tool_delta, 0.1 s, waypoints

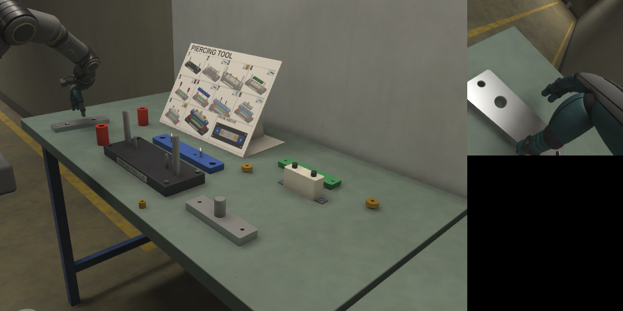R -515 445 1383, 0 100 0, -59 0 81, 69, tips 13 -2 104, 20 80 106, 5 81 105. Base. Camera 500, 1 40 92, 100 -2 0

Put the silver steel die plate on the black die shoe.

R501501532500500500501t500499500i500501500m500500500 B501501500
